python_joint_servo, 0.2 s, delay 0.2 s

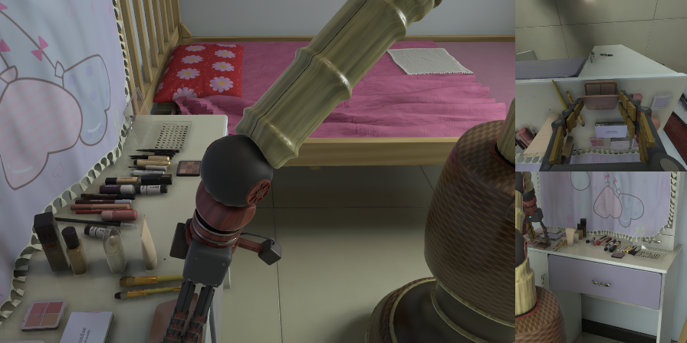R joints -74 43 10 76 -16 36 42, 283 743 51, 23 21 -95, -70 71 -1, 73. Torso joints 102. Camera -75 952 607, 56 -57 -59, -72 -70 0
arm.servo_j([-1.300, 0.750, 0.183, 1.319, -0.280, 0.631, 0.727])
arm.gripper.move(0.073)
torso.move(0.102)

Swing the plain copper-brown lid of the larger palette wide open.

arm.servo_j([-1.238, 0.988, 0.031, 0.998, -0.009, 1.109, 0.470])
arm.gripper.move(0.062)
